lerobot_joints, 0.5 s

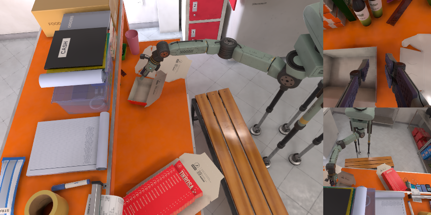R joints 42 88 -78 51 77 -65 -152, 1009 -199 72, 55 1 -83, -27 -94 -19, 34. Torso joints 575. Camera 862 752 1230, 3 -52 -85, -100 4 -6
{"j1.pos": 42.4, "j2.pos": 88.4, "j3.pos": -78.2, "j4.pos": 51.4, "j5.pos": 76.8, "j6.pos": -64.9, "j7.pos": -151.8, "grip.pos": 28, "t1.pos": 574.9}

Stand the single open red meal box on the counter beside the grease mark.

{"j1.pos": 39.0, "j2.pos": 86.9, "j3.pos": -77.9, "j4.pos": 45.4, "j5.pos": 76.4, "j6.pos": -62.8, "j7.pos": -154.6, "grip.pos": 0, "t1.pos": 575.0}
